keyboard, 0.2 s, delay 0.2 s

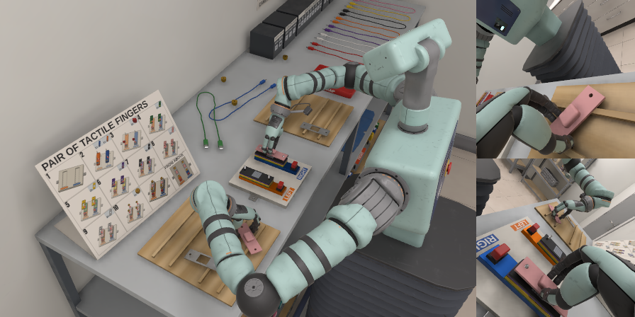R 119 929 1055, -5 100 -2, -52 -4 -85, 15, tips 13 25 104, 17 52 105, 3 53 105. L 32 972 755, 2 100 1, -91 3 -42, 32, tips 12 -17 105, 17 -61 105, 3 -62 105. Base. Camera 1847, 1 68 74, 100 -1 0

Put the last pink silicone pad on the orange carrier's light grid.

R> f1 x14 thumb 0 0 -1 index 0 -1 -1 L> x18 thumb 0 -9 -2 index 0 6 -1 middle 0 2 -1
